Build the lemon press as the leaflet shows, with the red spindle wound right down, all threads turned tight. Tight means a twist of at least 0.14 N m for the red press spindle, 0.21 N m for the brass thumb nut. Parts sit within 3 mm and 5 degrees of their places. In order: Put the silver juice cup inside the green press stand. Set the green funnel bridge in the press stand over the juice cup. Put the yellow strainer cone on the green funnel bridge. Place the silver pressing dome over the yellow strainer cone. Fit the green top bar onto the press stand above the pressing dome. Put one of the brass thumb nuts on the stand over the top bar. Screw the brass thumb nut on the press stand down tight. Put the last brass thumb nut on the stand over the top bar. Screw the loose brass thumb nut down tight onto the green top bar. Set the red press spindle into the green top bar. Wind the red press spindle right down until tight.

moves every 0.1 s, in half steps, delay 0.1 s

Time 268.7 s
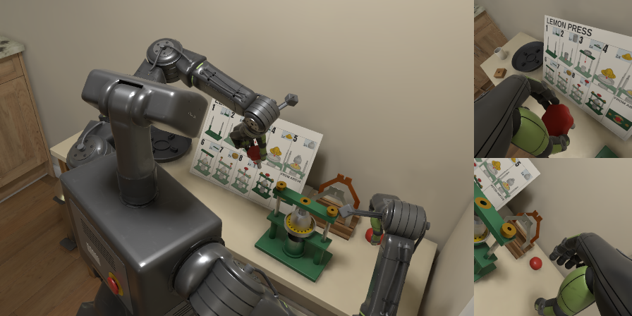C538 R595676413512598517520481596062t515508624i521585625m504585625r487586622l472588609e570691337 L527669471527596508554492416046t515484624i524423626m506423625r490457556l478459551e466609485

L568476440497506512500e570464418
L571478442496506514500e572486422
L573480444496508514500e577514431
L568486450496506516500e579544443
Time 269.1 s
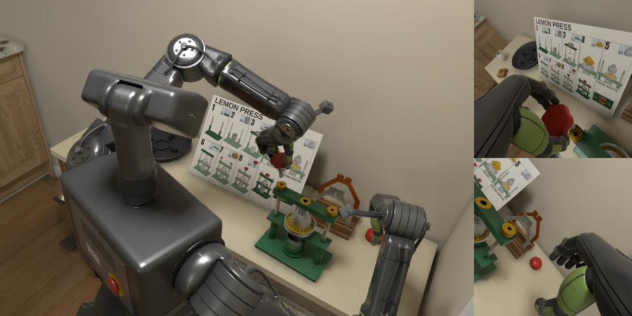C538 R595676412512598517520481596062t515508624i521585625m504585625r487586622l472588609e570691337 L543665458518598505551495414046t515484624i524423626m506423625r490457556l478459551e481601468

L564498457496504520500e577562443
L552512466496502518500e567562444
L542524473496502514500e553550444
L524532483499502510500e533536460
